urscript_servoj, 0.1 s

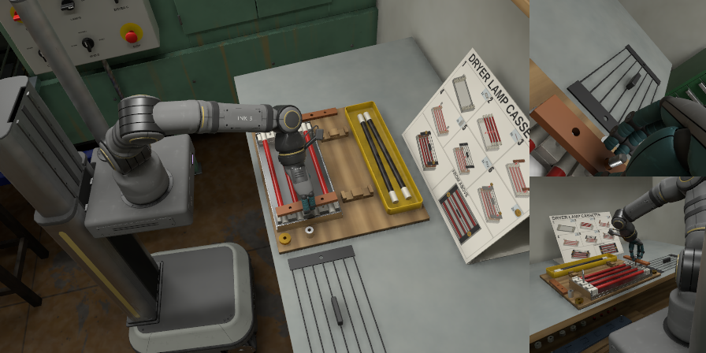R joints 55 37 59 101 -73 74 115, 489 -166 83, 0 1 -100, 10 -99 -1, 19, tips 11 23 104, 20 54 105, 5 55 106. Torso joints 521. Base. Camera 460 -816 1009, -6 63 -78, 99 -8 -13
servoj([0.9661, 0.6508, 1.0324, 1.7650, -1.2799, 1.2876, 2.0000])
rq_move(195)
set_thumb([0.011, 0.023, 0.104])
set_index([0.020, 0.054, 0.105])
set_middle([0.005, 0.055, 0.106])
set_torso([0.521])
set_base([0.000, 0.000, 0.0000])

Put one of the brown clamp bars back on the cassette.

servoj([0.9570, 0.6619, 1.0193, 1.7723, -1.2921, 1.2789, 2.0172])
rq_move(242)
set_thumb([0.013, 0.040, 0.099])
set_index([0.019, 0.046, 0.103])
set_middle([0.005, 0.047, 0.102])
